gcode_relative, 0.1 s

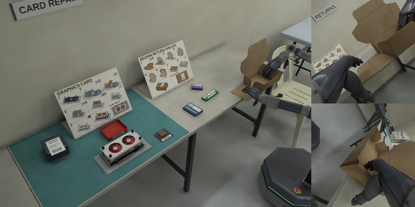R 517 -144 823, 31 -9 -95, 1 100 -9, 96, tips 15 -12 123, 21 96 126, 4 106 125, -13 107 122, -28 104 102. L 442 224 822, 50 -19 -84, -82 20 -53, 96, tips 15 13 123, 21 -106 124, 4 -106 126, -13 -107 122, -28 -104 102. Base. Camera -289 1687 1988, 60 -50 -63, -64 -77 0

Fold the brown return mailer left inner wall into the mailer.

T1 M100 (index) -1.0 -2.1 0.8
